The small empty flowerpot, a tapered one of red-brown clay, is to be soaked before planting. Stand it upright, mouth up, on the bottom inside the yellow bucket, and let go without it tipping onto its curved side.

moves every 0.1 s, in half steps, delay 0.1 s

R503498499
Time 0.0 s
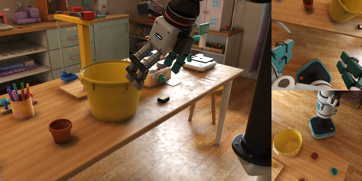C524 R511551393473589536573495568120e614421357

R500500504497502501500
R497502512494506501500
R491504530491512504500
R488508547485518505500
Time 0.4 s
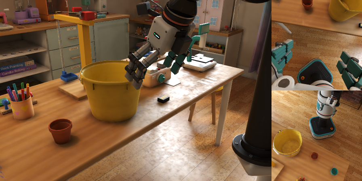C524 R511552395473590534575497566120e613421358

R484512563481524505500
R482512576480528506500
R481512584479528511500
R482512590480528513500
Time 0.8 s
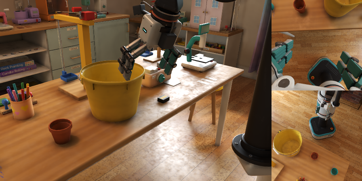C524 R506555410474593525586510550120e603421360

R486512595480528513500
R489512599482528515500
R491512602483528516500
R494512605485528517500
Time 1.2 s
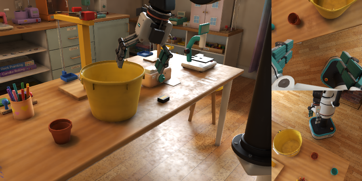C524 R502559432468594516592527527120e591423370

R495514603487526518500
R495516603490526520500
R482526590495524520500
R462538568497518520500
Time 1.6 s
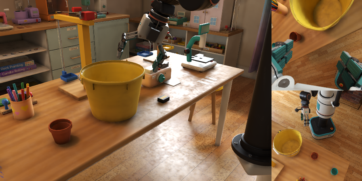C524 R500563455458590513591542505120e583427385

R439546530503508511500
R423546488508496502500
R414542456512488496500
R415538448514484492500
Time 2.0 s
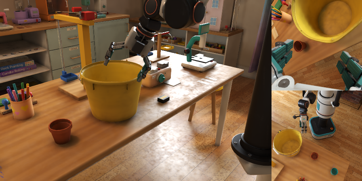C524 R486574459453587517588547504120e571435396

R414538449512480491500
R414540452511476490500
R413542454512474488500
R413542454515474488500
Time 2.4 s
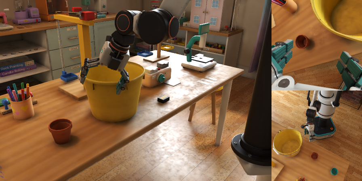C524 R466583449457588518589539522120e556443396

R417544459517472487500
R423544464517470487500
R430544473517470487500
R435544479519472488500
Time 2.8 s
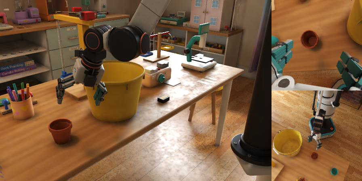C524 R450593441461590520586527543120e541453393

R444544484519472488500
R452542489519470488500
R464540497520472491500
R473536502518474494500
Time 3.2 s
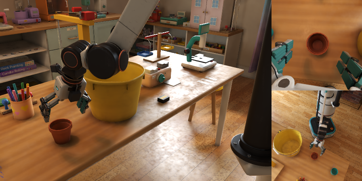C524 R436605437465590526574510567120e530464391

R482528503513480494500
R489518503509486496500
R494508501506492499500
hold
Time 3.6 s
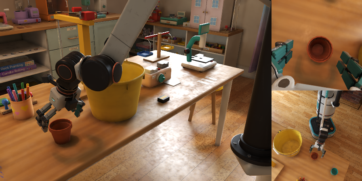C524 R432611438465589529564500577120e525472392

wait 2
R503496499
hold
R504492498
R504492498
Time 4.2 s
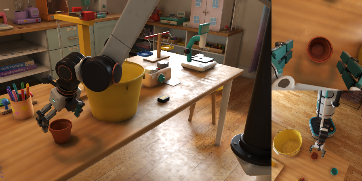C524 R432611438464589530564500577120e525472392

hold
hold
R502504504
R502514508
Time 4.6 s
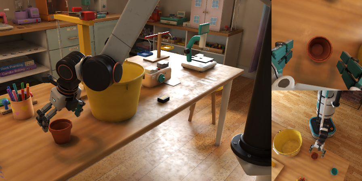C524 R432611438464589530564500577120e525472392

R501528514500502500500
R497538517
R493536515502502501500
R493528512
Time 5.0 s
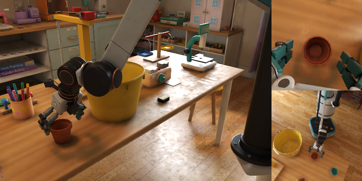C524 R432617441465589530565500576120e523477394

R495520509
R497514505
R499508502
R500500500
